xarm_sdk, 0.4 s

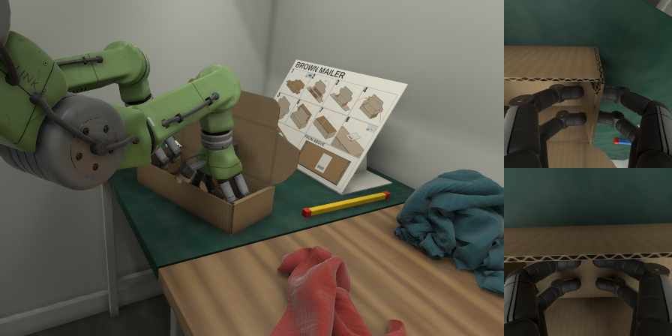R 502 -78 -1, 14 1 -99, -4 100 0, 12, tips 18 -15 126, 18 13 126, -18 17 130, -18 -17 131. L 497 122 31, 35 3 -94, -3 100 2, 12, tips 18 15 128, 18 -13 127, -18 -9 125, -18 16 129. Base. Camera 29 -554 371, 71 60 -38, 67 -74 9
right.set_servo_cartesian([502.4, -78.0, -1.2, 180.0, 7.8, -177.9])
right.set_gripper_position(83)
right.move_thumb(18.5, -14.9, 126.3)
right.move_index(18.4, 13.4, 126.2)
right.move_middle(-18.4, 17.2, 130.1)
right.move_ring(-18.4, -17.3, 130.5)
left.set_servo_cartesian([497.3, 122.3, 31.1, 178.9, 20.2, -178.5])
left.set_gripper_position(81)
left.move_thumb(18.2, 15.4, 128.2)
left.move_index(18.4, -12.6, 127.3)
left.move_middle(-18.4, -9.1, 124.5)
left.move_ring(-18.4, 15.9, 128.7)
base.move(0.0, 0.0, 0.0)

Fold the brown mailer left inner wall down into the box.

right.set_servo_cartesian([499.7, -79.5, -12.3, 180.0, 8.0, -178.0])
right.set_gripper_position(131)
right.move_thumb(18.5, -17.7, 130.4)
right.move_index(18.4, 17.6, 130.4)
right.move_middle(-18.4, 16.6, 130.2)
right.move_ring(-18.4, -16.8, 130.6)
left.set_servo_cartesian([497.6, 122.3, 27.4, 172.9, 19.6, -180.3])
left.set_gripper_position(0)
left.move_thumb(18.3, 6.5, 123.1)
left.move_index(18.4, -2.4, 121.7)
left.move_middle(-18.4, 2.4, 116.7)
left.move_ring(-18.4, -1.8, 117.9)
